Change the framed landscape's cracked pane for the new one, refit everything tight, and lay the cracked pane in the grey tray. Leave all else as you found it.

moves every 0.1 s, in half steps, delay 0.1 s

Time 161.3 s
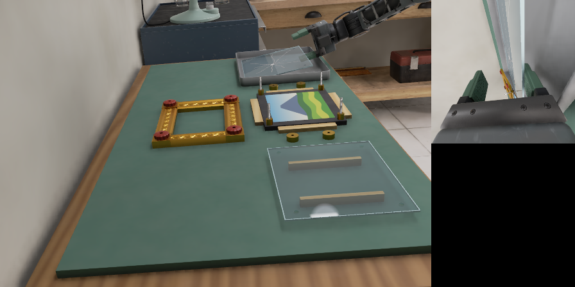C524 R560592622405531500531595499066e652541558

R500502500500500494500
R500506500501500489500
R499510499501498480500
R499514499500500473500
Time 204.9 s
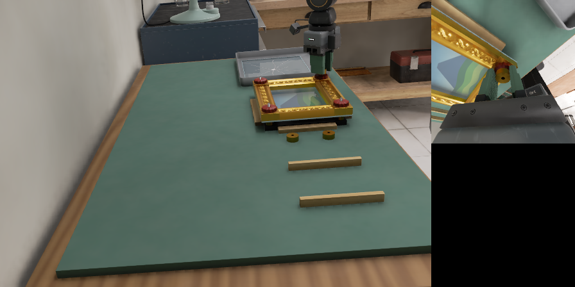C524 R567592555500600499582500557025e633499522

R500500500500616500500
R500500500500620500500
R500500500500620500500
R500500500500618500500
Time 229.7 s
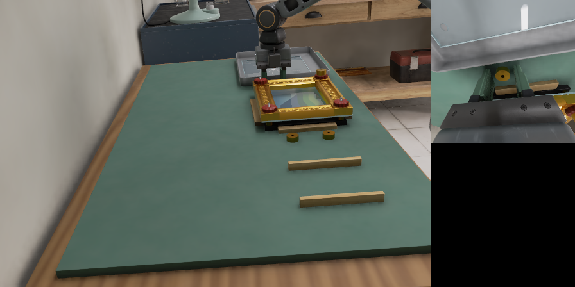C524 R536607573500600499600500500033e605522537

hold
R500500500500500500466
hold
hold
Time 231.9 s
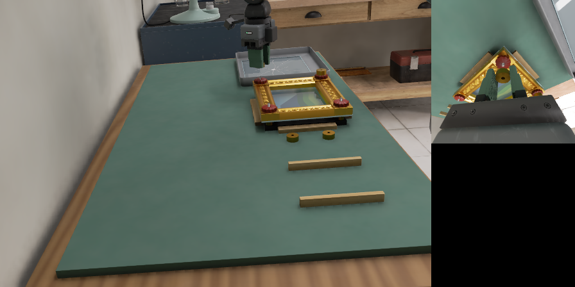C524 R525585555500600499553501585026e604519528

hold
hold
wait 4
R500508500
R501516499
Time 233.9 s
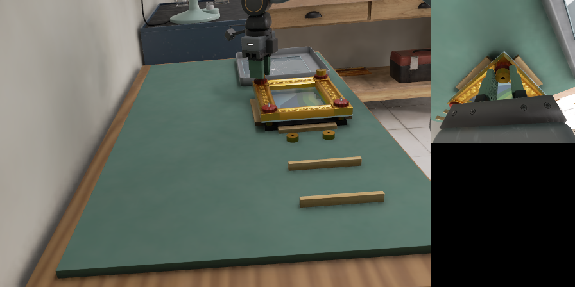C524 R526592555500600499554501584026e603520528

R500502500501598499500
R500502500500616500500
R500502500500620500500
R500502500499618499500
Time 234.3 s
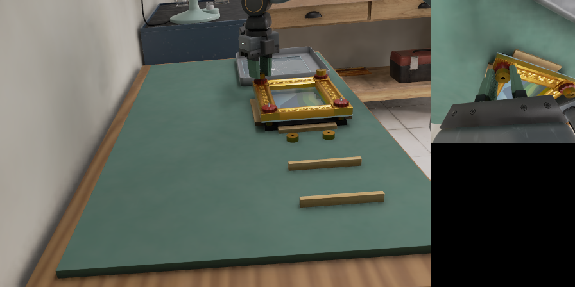C524 R525592555500600499598500519026e603520528

R500502500499616499500
R500500500500618500500
R500500500500618500500
R500500500499618499500
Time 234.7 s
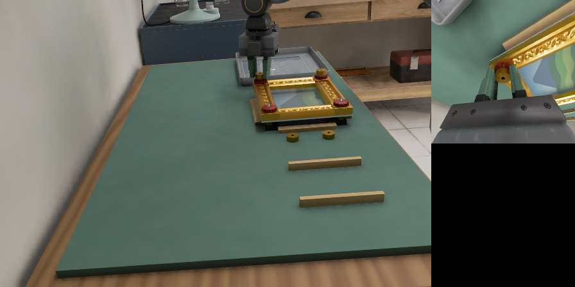C524 R525592555500600500583500445026e603520528

R500500500499620499500
R500500500500618500500
R500500500497618500500
R500500500497616500500
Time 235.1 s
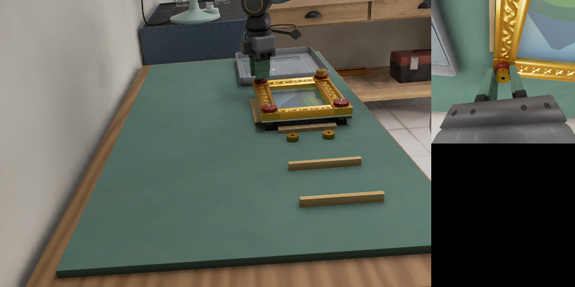C524 R525592555501600500508500400026e603520528

R500500500497618500500
R500500500497618500500
R500500500497616500500
R500500500497618500500
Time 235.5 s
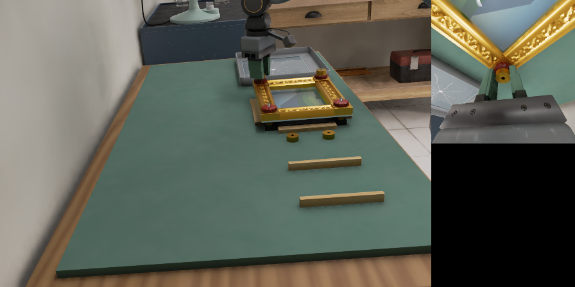C524 R525592555501600499427500432026e603521528

R500500500499616501500
R500500500499618501500
R500500500499618501500
R500500500500618500500
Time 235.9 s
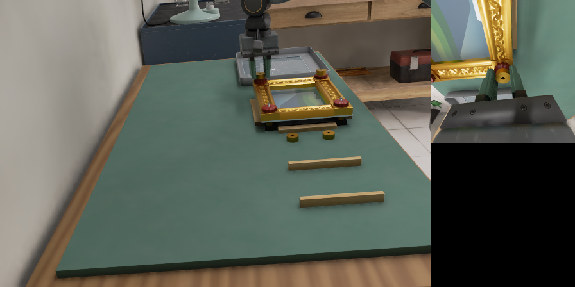C524 R526592555501600499401501515026e603520528

R500500500500616500500
R500500500500616500500
R500500500500618500500
R499500501500620500500
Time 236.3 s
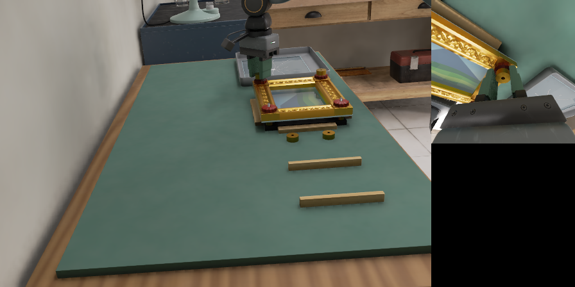C524 R526592555500600499459501591026e603520528

R499500501500612500510
R499500501500570500505
hold
R499500501500504500500
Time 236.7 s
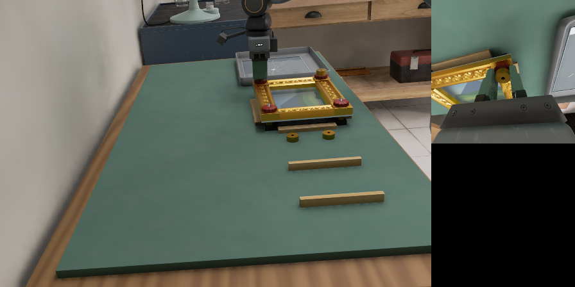C524 R526592555500600499511501599026e603520528

R500500500
hold
hold
hold
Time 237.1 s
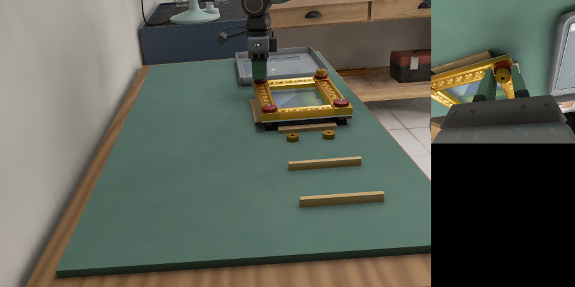C524 R525592555500600499512501599031e603520528

R500500500500450500500
R500500500500400500500
R500500500500384500500
R500500500500382500500
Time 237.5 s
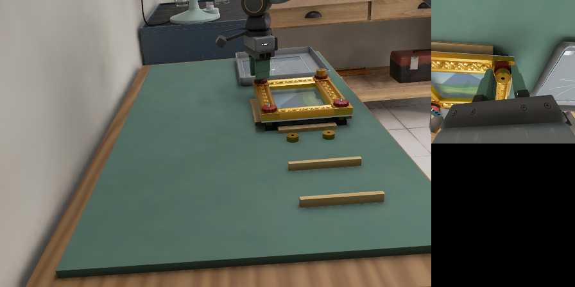C524 R525592555500600499444501583031e603520528

R500500500500382500500
R500500500500382500500
R500500500500382500500
R500500500500384500500
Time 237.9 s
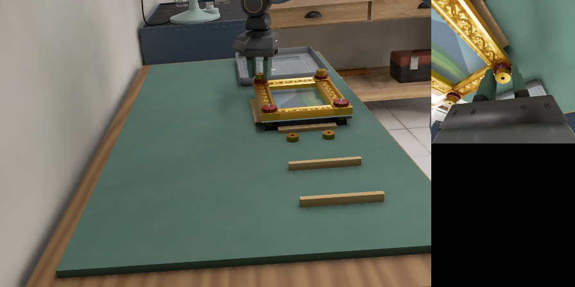C524 R525592555501600499402501519031e603521528

R500500500501384501500
R500500500501382501500
R500498500500382500500
R500500500501384499500
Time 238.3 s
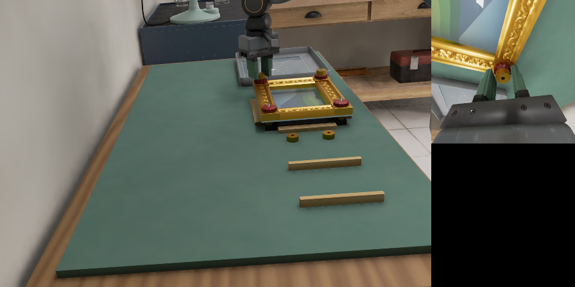C524 R525592555500600499424500435031e603520528

R501500501500382500500
R500500500500382500500
R500500500500382500500
R500500500500382500500
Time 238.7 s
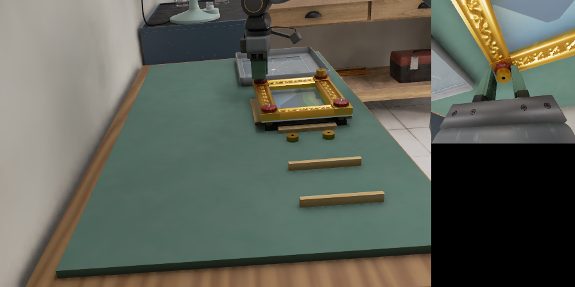C524 R525592555501600499514499401031e603520528

R500500500500382500500
R500500500501382501500
R500500500501384501500
R500498500500382500500
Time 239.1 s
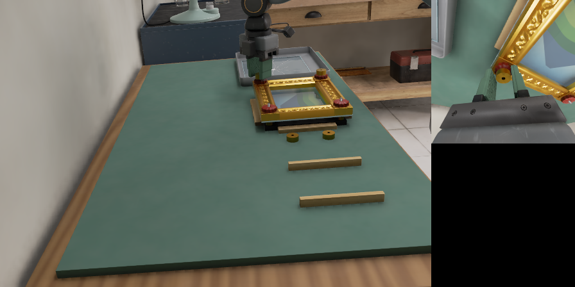C524 R525592555500600499587499450031e603520528

R500500500500384500500
R500500500500384500500
R500500500500382500500
R500500500501382501500
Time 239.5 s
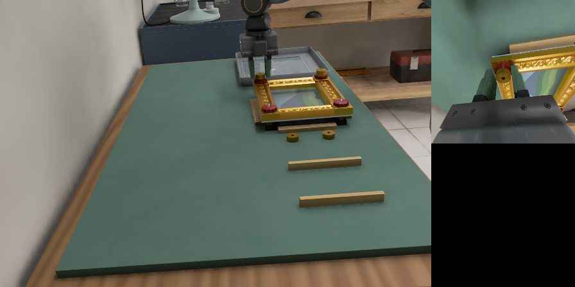C524 R525592555501600499597500525031e603521528

R500500500501382501500
R500500500500390500469
R500500500500432500500
R500500500500476500500
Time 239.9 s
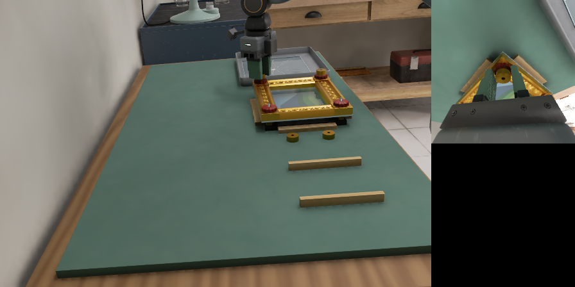C524 R525592555501600499555501584027e603521528

hold
R500498500500508500500
R500498500500550500500
R500498500500596500500
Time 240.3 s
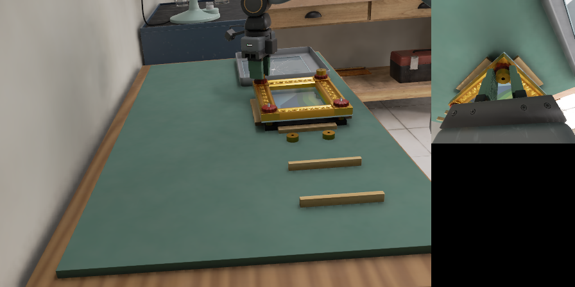C524 R525592555501600499566500575026e603521528

R500498500500616500500
R500498500500616500500
R500498500500616500500
R500498500500616500500
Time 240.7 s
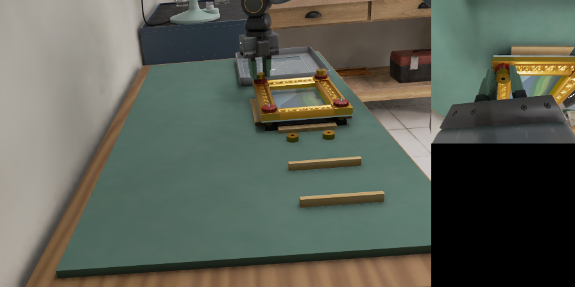C524 R526592555500600499599499485026e603520528

R500498500500620500500
R500498500500618500500
R500498500500616500500
R499498499500616500500
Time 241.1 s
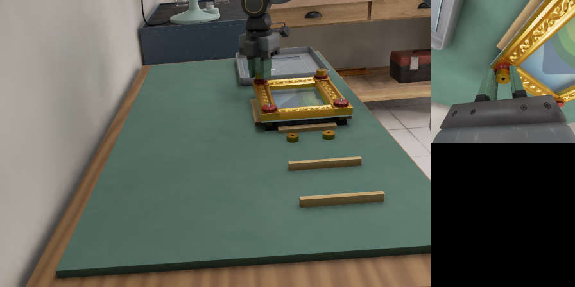C524 R526592555501600500559499420026e603520528

R497498500499618501500
R499498501499618501500
R499498501499618501500
R499498501499616501500
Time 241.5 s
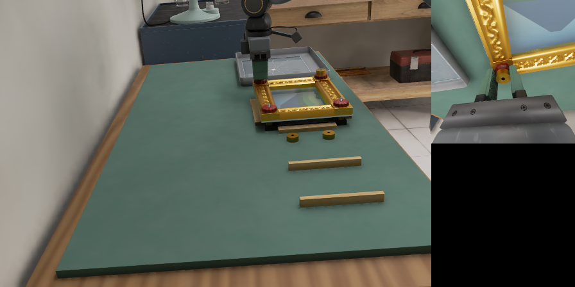C524 R526592555501600500474500403026e603520528

R499498501499618501500
R499498501499618501500
R499498501499618501500
R499498501499618501500
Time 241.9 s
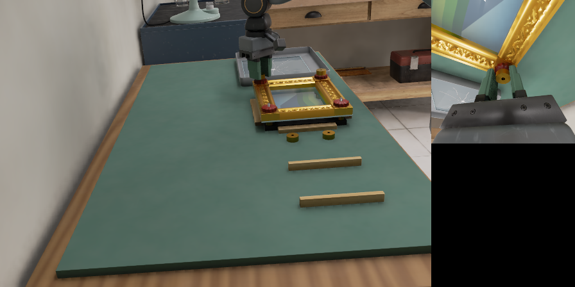C524 R526592554501600500409501459026e603520528

R499498501499618501500
R500498503499616501500
R500498503500618500500
R500498503500618500500
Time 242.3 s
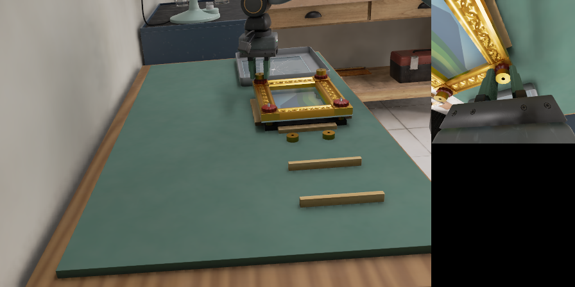C524 R525592554501600499411501546026e603521528

R500498503500618500500
R501498501500618500500
R501498501500618500500
R501498501500608500510
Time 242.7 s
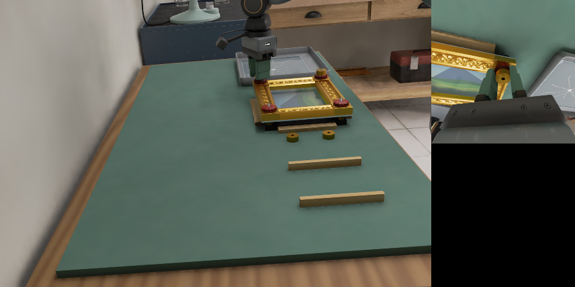C524 R525592555501600499481501598026e603521528

R501496501500568500505
R501496501500524500500
hold
hold
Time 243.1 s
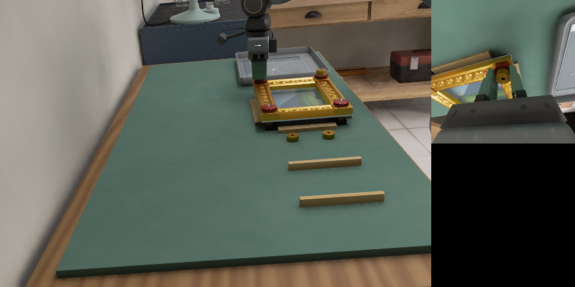C524 R525592555500600499512501599031e603520528

hold
hold
hold
R500502500500450500500
R500502500500400500500
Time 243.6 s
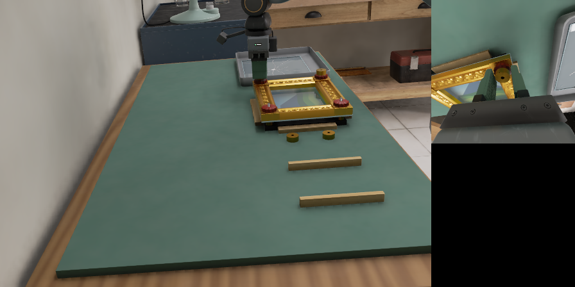C524 R525592555500600499496501600031e603520528

R500500500500384500500
R500500500500384500500
R500500500500382500500
R500500500500382500500
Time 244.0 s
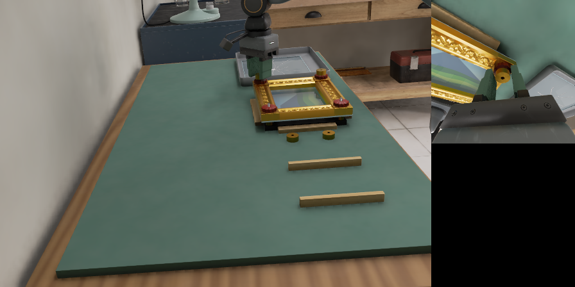C524 R525592555501600499420501560031e603521528

R500500500500382500500
R500500500500382500500
R500500500501384501500
R500500500501382501500
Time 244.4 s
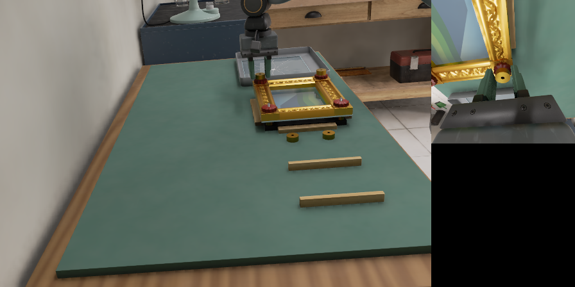C524 R525592555500600499407500464031e603520528

R500500500500382500500
R500500500500382500500
R500500500500382500500
R500500500500382500500
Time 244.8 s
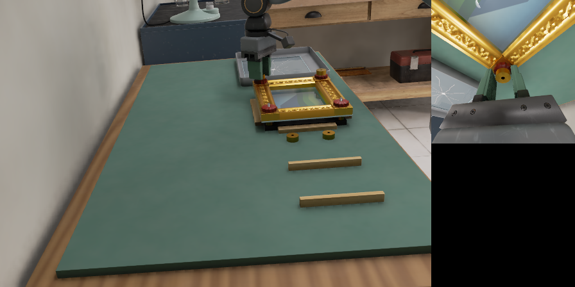C524 R525592555500600499470499405031e603520528

R500500500500382500500
R500500500500382500500
R500500500501382501500
R500500500501382501500
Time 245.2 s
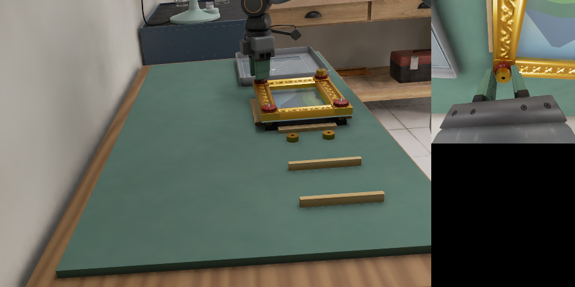C524 R525592555500600499546499411031e603521528

R500500500501382499500
R500500500501382499500
R500500500500382500500
R500498500500380500500
